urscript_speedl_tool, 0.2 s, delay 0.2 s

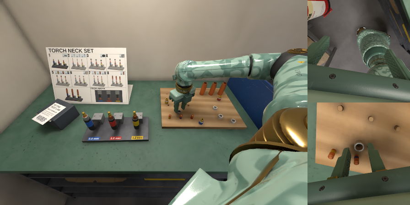R 129 457 432, 2 100 0, 86 -1 50, 34. L -409 214 -47, 0 100 0, 77 0 64, 110. Base. Head -40 44. Camera 512, 0 69 72, 100 0 0

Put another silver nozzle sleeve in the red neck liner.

speedl(in_tool([-0.005, -0.001, 0.046, 0.00, 0.00, 0.00]), a=5) # right
rq_move(177) # right
speedl(in_tool([0.000, 0.000, 0.000, 0.00, 0.00, 0.00]), a=5) # left
rq_move(0) # left
set_base([0.000, 0.000, 0.00])
set_head([0.00, 0.00])
